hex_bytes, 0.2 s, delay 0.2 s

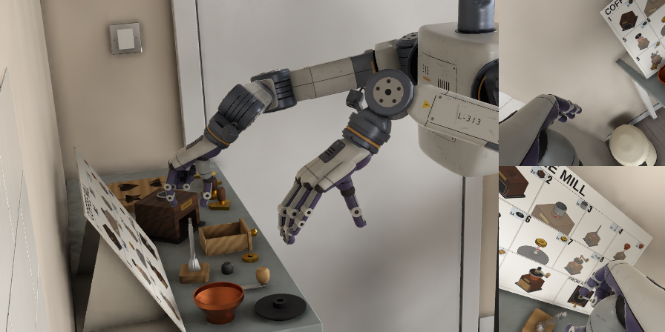R -159 575 1538, -8 100 0, -100 -8 2, 28, tips 15 17 125, 15 76 126, 6 44 74, -10 41 66, -21 39 60. L 84 476 1133, 0 100 0, 97 0 23, 96, tips 15 12 123, 21 -106 124, 4 -106 125, -13 -107 122, -28 -104 102. Camera 747, -2 31 95, 100 6 0

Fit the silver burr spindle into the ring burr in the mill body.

80380085A800800800DD78008008008027D8801800800800800800800800800800801800800800800800000800800800800800800800800800800800800800800800
